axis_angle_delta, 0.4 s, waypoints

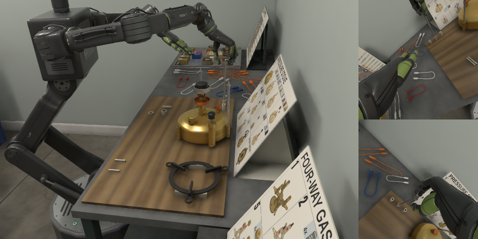R 667 -62 214, 0 0 -100, 100 -3 0, 27, tips 15 27 124, 24 69 125, 7 69 125, -10 40 66, -22 39 59. L 440 141 185, -4 1 -100, -98 20 4, 30, tips 55 -104 74, 27 -144 97, 5 -153 102, -18 -145 97, -40 -123 85. Base. Camera 492 -1297 601, -2 89 -46, 100 -1 -5

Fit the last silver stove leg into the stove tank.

right position: 0.1 0.0 -1.1; rotation: -0.59 -0.39 0.71 0.2; gripper: 1.3; thumb: 0.1 1.1 -0.3; index: -0.1 -0.5 -0.1; middle: 0.0 -0.5 -0.1; ring: 0.0 0.0 -0.3; little: 0.1 0.0 -0.2
left position: 0.0 0.0 0.0; gripper: 3.0; thumb: 0.0 0.0 0.0; index: 0.0 0.1 0.0; middle: 0.0 0.1 0.1; little: 0.0 0.0 0.0
base: 0.0 0.0 0.0
